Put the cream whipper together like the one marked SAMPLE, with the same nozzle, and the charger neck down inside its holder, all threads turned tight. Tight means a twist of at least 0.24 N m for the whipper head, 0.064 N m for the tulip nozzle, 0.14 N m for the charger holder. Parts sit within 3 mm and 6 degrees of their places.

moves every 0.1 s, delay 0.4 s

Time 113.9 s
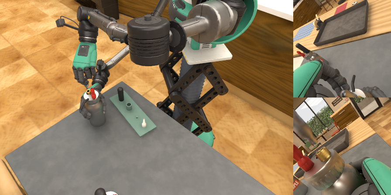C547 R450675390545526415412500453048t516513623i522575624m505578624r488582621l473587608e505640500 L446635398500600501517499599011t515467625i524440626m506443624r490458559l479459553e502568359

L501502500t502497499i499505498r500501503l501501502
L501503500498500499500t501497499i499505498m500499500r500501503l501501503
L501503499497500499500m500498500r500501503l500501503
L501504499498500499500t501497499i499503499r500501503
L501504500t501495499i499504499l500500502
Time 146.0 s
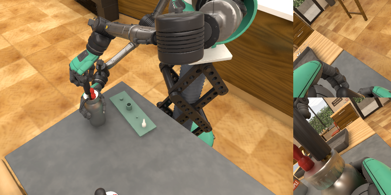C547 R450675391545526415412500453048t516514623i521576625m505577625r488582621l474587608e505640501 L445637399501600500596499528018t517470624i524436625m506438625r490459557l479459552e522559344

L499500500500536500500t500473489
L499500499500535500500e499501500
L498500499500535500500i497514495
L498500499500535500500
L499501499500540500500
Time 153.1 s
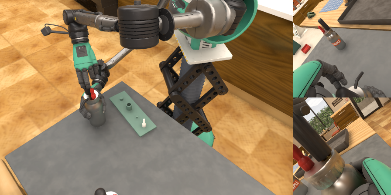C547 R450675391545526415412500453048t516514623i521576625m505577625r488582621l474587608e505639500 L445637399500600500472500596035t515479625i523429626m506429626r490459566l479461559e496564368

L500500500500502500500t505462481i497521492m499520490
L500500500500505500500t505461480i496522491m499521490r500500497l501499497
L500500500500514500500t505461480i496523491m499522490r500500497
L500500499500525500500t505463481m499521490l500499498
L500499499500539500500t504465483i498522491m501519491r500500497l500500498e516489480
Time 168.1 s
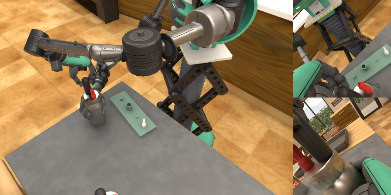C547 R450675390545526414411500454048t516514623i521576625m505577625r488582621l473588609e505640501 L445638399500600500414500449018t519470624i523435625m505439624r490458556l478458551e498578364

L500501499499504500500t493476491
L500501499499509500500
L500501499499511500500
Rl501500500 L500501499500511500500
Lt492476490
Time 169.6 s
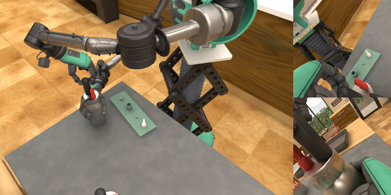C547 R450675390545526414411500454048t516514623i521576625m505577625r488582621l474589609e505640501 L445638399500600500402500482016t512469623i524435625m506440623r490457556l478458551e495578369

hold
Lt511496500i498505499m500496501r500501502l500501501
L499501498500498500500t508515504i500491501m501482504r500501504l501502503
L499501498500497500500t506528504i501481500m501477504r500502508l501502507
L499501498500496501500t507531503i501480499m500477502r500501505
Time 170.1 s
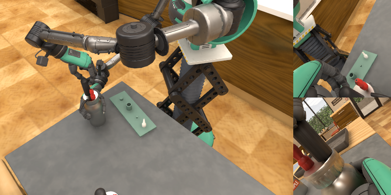C547 R450675390545526415412501453048t517514623i521576625m505577625r488582621l474589609e505640500 L445638399501600500401500485002t505459620i525438625m506446622r490457556l478458551e495578370

L499500500501495501500t508526500i499486499m500486500
L500498500501495500500t504510500i498495500r500500502l500500502e501496498
L500494500500494500500t501501500i499500500
L499488500500494500500r500500502
L500483501500494500500r500500502l500500501
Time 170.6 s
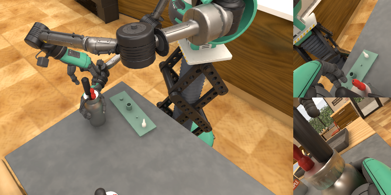C547 R450675391545526415412500453048t516514623i521576625m505577625r488582621l474589609e505640501 L445638399500600500402500480056t514489624i525417625m506419625r490459563l479461558e495578369

L500479500500495500500t500498500
L500482500500496500500
L500488500
L500494500500499500500
hold
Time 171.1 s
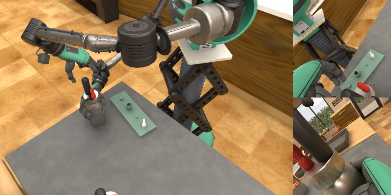C547 R450675390545526415412500453048t516514623i521576625m505577625r488582621l474589609e505640500 L445632399500600500404500471058t515490624i524417625m506417625r490460566l479461560e496575367

hold
hold
R500502500500500500500t500521498i499489499m500493498r500496500l500501500 L499500498500494500500
Rt501500500i500499500m500499500r500499500l500500501e497499501 L498499496500487501500
Rt500499500i500501500m500501500r500501500l500501500 L497497493500476503500
Rt499499500i500501500m500501500r500502500l500501500 L496496490500467504500e519496475
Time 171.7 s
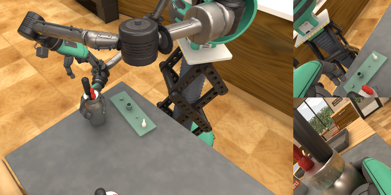C547 R450675390545526415412500453048t516514623i521576625m505577625r488582621l474589609e505640500 L445628399500600500405500468057t515489624i524417625m506417625r490460566l479461560e496574367

Rt499500500i500501500m500502500r500503500l500502499e497499503 L496495487501460504500
Rt499500500i500502500m500503500r500503500l500502499 L495494486502457505500
Rt499494500i500510500m500509500r500508500l500504498 L495494486503455505500
Rt498487501i499518500m499514500r500513500l498510495 L495494487504455506500
R500499501t498480500i499519500m499517500r500515500l497516492 L496494487504456506500e541498470
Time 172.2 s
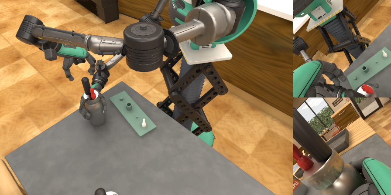C547 R450675390545526415412500453054t517509623i522579625m505579625r488584621l474591609e504639501 L443627396496600498424496435057t515489624i524417625m506417625r490460566l479461560e503573357

Rt499483499i500517499m499518500r500514500l497515492 L496494486504456507500e543496473
Rt500491499i500510499m500513500r499510500l498508496 L496495487505456508500e544497476
Rl499502499 L496497487506457509500e544500480
L497499487507457511500e543501483
R500499500 L497499487507458513500
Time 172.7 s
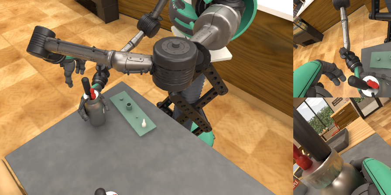C547 R450675391545526415412500453090t515493624i521599625m504596625r488600622l473601604e503639502 L440624389489599496495496400057t515489624i524417625m506417625r490460566l479461560e523573342

R500501502 L498500489508462512500
R499499503 L498499491508466512500
R497498506 L498501492508468511500
R494497511 L497501492509468511500e515512498
R490496518 L497501492511468512500e510516499
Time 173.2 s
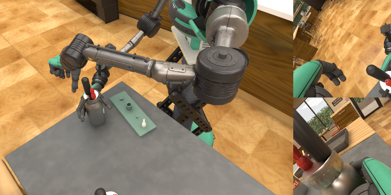C547 R450675391545526415412500453096t515488623i521606624m504606625r487607622l472605602e503639502 L438624382475597493566511426057t515489624i524417625m506417625r490460566l479461560e543573334

R485493528 L497501490512467512500e504515500
R481488536 L497499490512467513500e498513501
R479485541 L497499493510474511500
R479484540 L497500496507483507500
R483487531 L499500498503492503500
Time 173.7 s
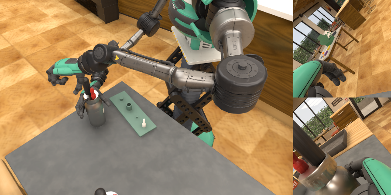C547 R446674397545526415412500453096t515488623i521606624m504606625r487607622l472605602e502639508 L436624377461592491591536479057t515489624i524417625m506417625r490460566l479461560e549579333

R489491520 L500500499
R495496509
R499498503
R500499500
hold
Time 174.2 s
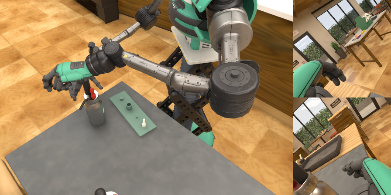C547 R436667415545526415412500453096t515488623i521606624m504606625r487607622l472605602e499638520 L434623374453587488586548515057t515489624i524417625m506417625r490460566l479461560e548582333

hold
hold
hold
hold
hold
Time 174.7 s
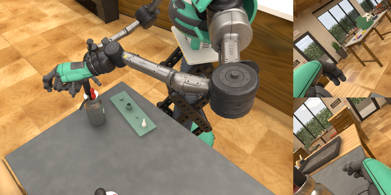C547 R436667417545526415412500453096t515488623i521606624m504606625r487607622l472605602e499638520 L434623374453587488586548515057t515489624i524417625m506417625r490460566l479461560e548582333

hold
hold
hold
hold
hold
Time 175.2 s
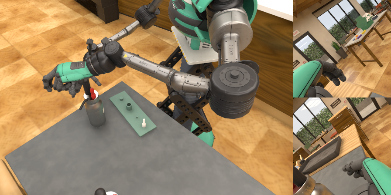C547 R436667417545526415412500453096t515488623i521606624m504606625r487607622l472605602e499638520 L434623374453588488586548515057t515489624i524417625m506417625r490460566l479461560e548582333

done
